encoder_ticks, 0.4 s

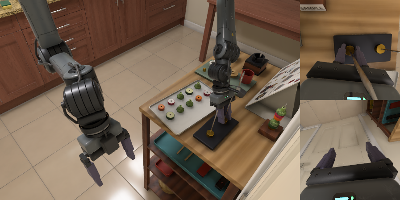R joints -4 -3 8 115 16 -91 -25, 456 -309 233, 34 0 -94, 0 100 0, 94. L joints 45 38 -93 77 -21 -32 -85, 499 213 38, 41 -8 -91, -19 -98 0, 29. Torso joints 771. Base. Camera 725 -443 760, -51 49 -71, 69 72 0
2004,2010,2145,3357,2232,1009,1760,94,2556,2480,990,2928,1805,1686,1086,29,771,0,0,2048

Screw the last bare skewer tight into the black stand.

2004,2009,2145,3357,2232,1009,1760,94,2573,2490,966,2926,1812,1738,1019,0,771,0,0,2048
